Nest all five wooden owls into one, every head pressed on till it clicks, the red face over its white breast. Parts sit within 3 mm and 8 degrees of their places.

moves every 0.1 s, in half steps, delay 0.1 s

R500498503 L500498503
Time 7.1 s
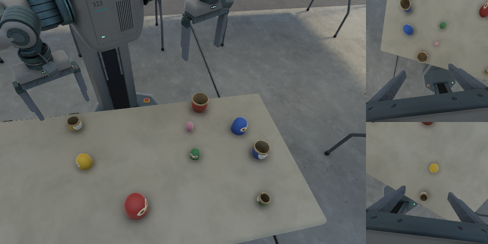C553 R414642366500600500419500441128e331588354 L520620414500600500419500441128e570567481

B502503500
B507510500
B513521500
B520532500
B526542500
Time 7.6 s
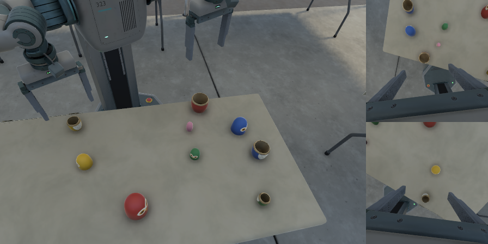C553 R419642366500600500419501441128e336588354 L526620414501600500419501441128e575567482

B531549500
B534554500
B536557500
B536558500
B535556500
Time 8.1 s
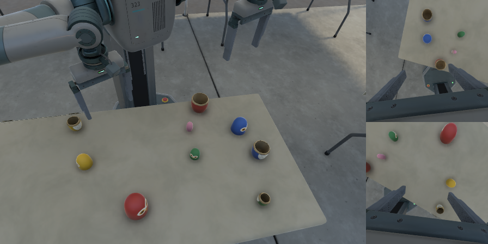C553 R451642368500600500419500441128e365588356 L558620416500600500419500441128e604567484

B533553500
B530547500
B525540500
B519530500
B512520500
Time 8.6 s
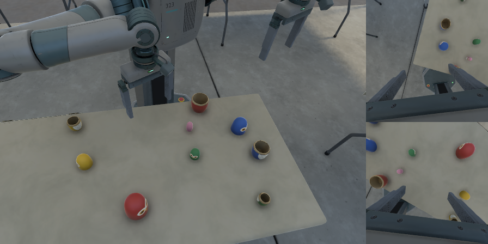C553 R481642370499600500419500441128e395588358 L588621419500600500419500441128e635567486

B505509500
hold
hold
hold
hold
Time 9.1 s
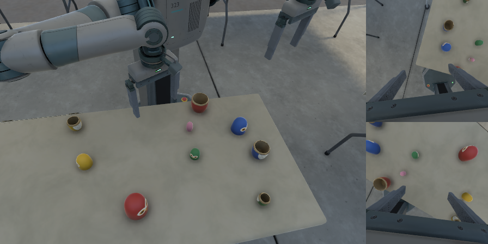C553 R484642371500600500419500441128e401588359 L590620419500600500419500441128e641567486

hold
hold
hold
hold
hold
